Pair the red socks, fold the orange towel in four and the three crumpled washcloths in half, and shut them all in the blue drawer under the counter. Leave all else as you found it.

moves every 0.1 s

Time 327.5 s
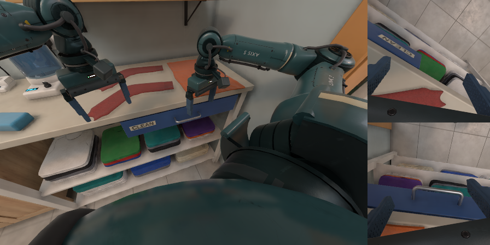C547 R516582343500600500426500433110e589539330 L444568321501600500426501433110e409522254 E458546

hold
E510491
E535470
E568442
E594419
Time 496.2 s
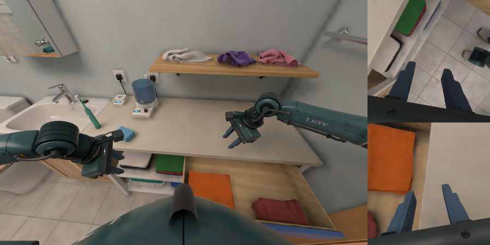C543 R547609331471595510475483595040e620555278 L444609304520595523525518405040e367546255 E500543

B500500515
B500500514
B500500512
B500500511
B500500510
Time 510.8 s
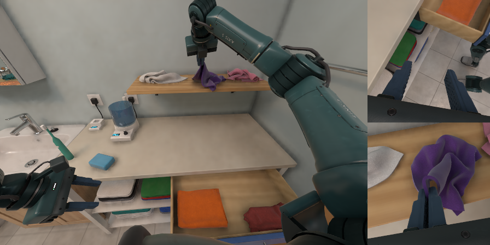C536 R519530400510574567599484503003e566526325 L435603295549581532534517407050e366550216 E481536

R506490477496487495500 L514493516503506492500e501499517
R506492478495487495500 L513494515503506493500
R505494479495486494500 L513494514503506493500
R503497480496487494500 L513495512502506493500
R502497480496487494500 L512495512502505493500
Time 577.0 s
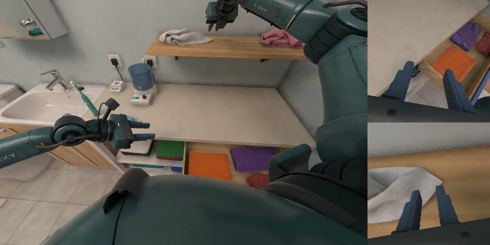C549 R534540426492562578600500509023e580525324 L470596318573555542550500413045e374556246 E480549

R500506509500501500500
R499510515499502500500
R499512518
R499512517499501500500
R500510515
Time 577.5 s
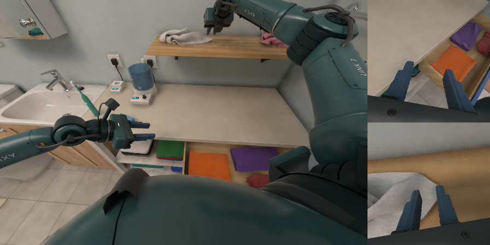C549 R534545434494563578600500507023e573527327 L470596318573555542550500413045e374555246 E480549

R500507512500501499500
R500505508
R499503504500501500500
hold
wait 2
R500501501
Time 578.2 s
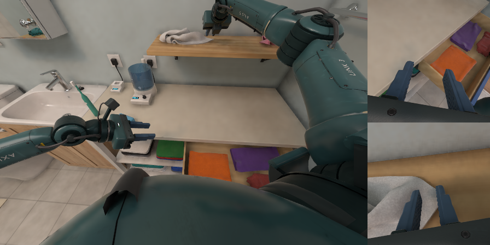C549 R534547437495563577600500506023e568528328 L470596318573555542550500413045e374555246 E480549

R500503502
R500504503
R500504503
R499504502
R500504502
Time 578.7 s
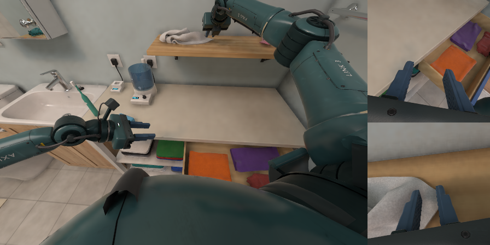C549 R533549438495563577600500506023e567529329 L470596318573555542550500413045e374555246 E480549

R500503501
hold
hold
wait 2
R500502500
R500503500
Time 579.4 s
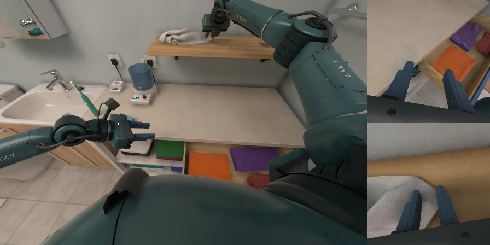C549 R533550438495563578600500506023e567529329 L470596318573555542550500413045e374556246 E480549

R500504500
R500503500
R500503500
R501503500
R501504500
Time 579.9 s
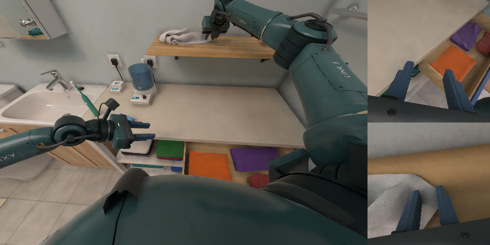C549 R533551438495563578600500506023e567530329 L470596318573554542550500413045e374556246 E480549

R500504500
R500504501
hold
R500504500
hold
hold
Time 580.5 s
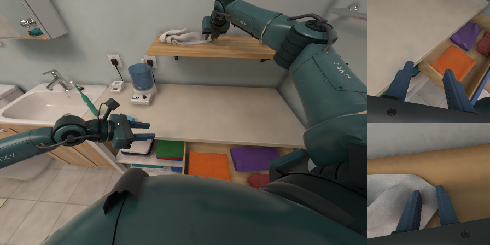C549 R533551438495562578600500506023e567530329 L470596318573554542550500413045e374556246 E480549

R500504500499500500491
hold
R499505500
R498505501500500499494
hold
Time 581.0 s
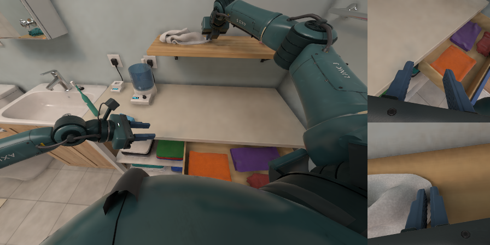C549 R533551438495562578600500506007e567530329 L470596318573554542550500413045e374556246 E480549

R498505500499500499497
R497505500
R497505500499500500497
hold
R499505501
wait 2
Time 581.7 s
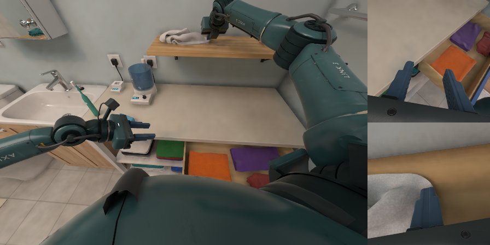C549 R532551438496562578600500506000e567530329 L470596318573554542550500413045e374556246 E480549

hold
hold
R499499499498499500540
R499493496
R499490492498500500500
R500490488499500500500
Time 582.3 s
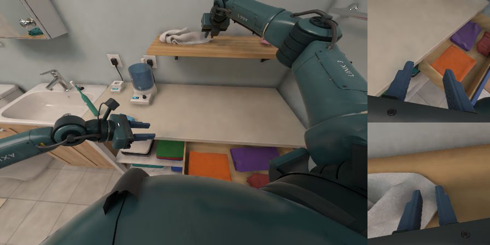C549 R532548435495564577600500506025e568529328 L470596318573555542550500413045e374556246 E480549

R501494485
R502497486
R501499491
hold
hold
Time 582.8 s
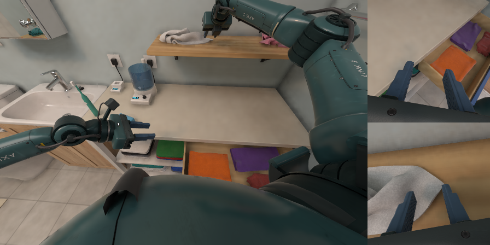C549 R533547431495564577600500506040e574528327 L470596318573554542550500413045e374555246 E480549

hold
R501500500500497500500
R501499500500493500500
R502499500501489501500
R501500500501487501500
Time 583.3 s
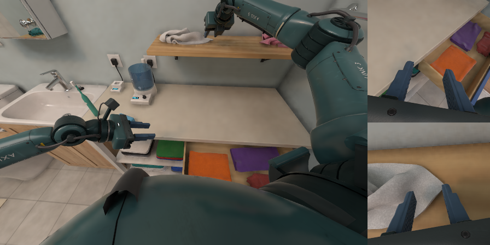C549 R533547431486563576598500518040e576529326 L470596318573554542550500413045e374555246 E480549

R500499500501486500500
R500499501501486500500
R499500502501485501500
R500500502501485501500
R499500502501486500500
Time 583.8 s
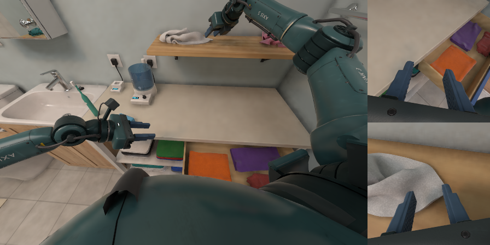C549 R533547431466562571590501543040e579532326 L470596318573555542550500413045e374555246 E480549

R498500502501486500500
R497500503501485500500
R499501504501486500500
R498502504500488500500
R498502504500490500500
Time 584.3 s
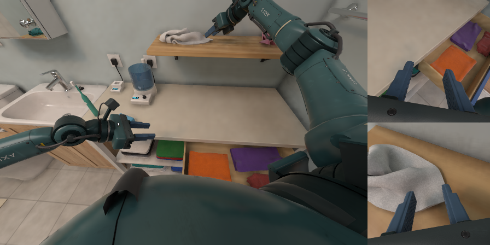C549 R532547433450561561577500563040e573533328 L470596318573555542550500413045e374555246 E480549

R498506504500494500500
R498510505
R499508504
hold
hold
hold
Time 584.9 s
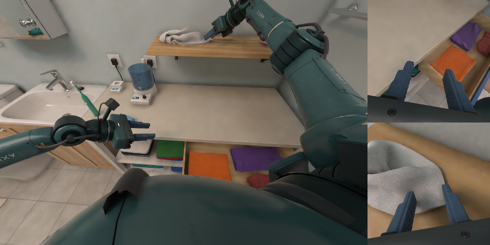C549 R531550435447561560575500566040e567534329 L470596318573555542550500413045e374556246 E480549

hold
R500501500
R499503499
R498505498
R498505499
R499505499
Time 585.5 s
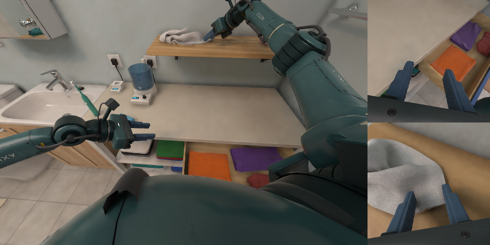C549 R530551434447560560575500566040e569535329 L470596318573555542550500413045e374556246 E480549

R500505500
hold
R500505500
hold
R500506500
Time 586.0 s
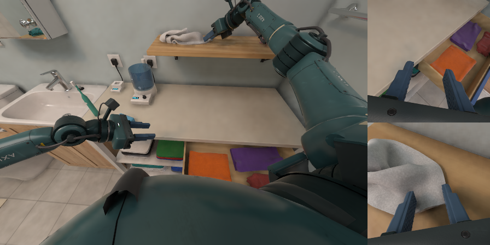C549 R530551434447560560575500566040e570535329 L470596318573554542550500413045e374556246 E480549

hold
hold
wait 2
R500506500499499499493
hold
hold
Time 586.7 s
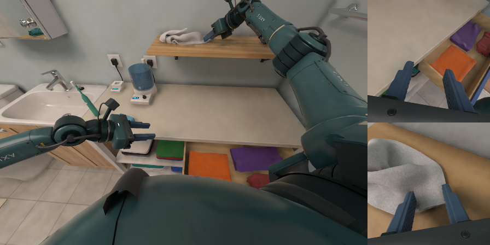C549 R530551434447559560575500566040e570536329 L470596318573554542550500413045e374556246 E480549

R500505500499500499504
hold
R500506500
R501506501499500499493
hold
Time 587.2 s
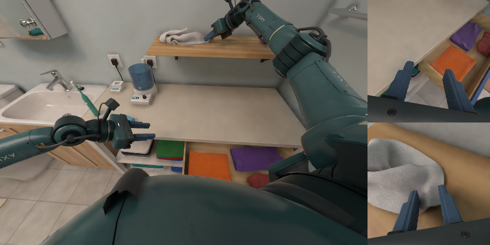C549 R530551434447560560575501566027e570536329 L470596318573554542550500413045e374556246 E480549

R501506501499500499493
hold
R501506501500500499493
hold
R501506501499500499494
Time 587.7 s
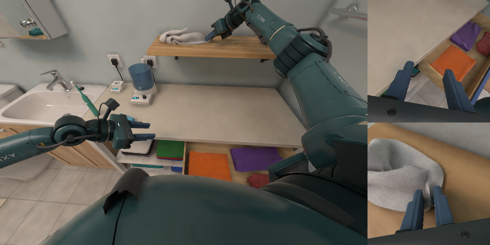C549 R530551434446559560575500566012e570536329 L470596318573554542550500413045e374556246 E480549

hold
R501506501499500499497
hold
R502506501499500499497
hold
